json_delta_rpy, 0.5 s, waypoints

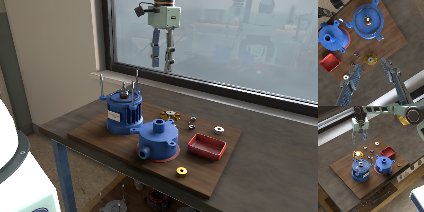R 598 263 229, 1 1 -100, 12 99 1, 60. Base. Camera 58 -273 423, 64 64 -42, 72 -69 4

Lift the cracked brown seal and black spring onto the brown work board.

{"arm": {"position": {"x": -130.9, "y": 41.7, "z": -1.7}, "rotation": {"roll": -0.5, "pitch": 0.5, "yaw": 0.5}, "grip": 0.36}, "base": {"forward": 0.1, "left": 0.0, "turn_left": 0.0}}
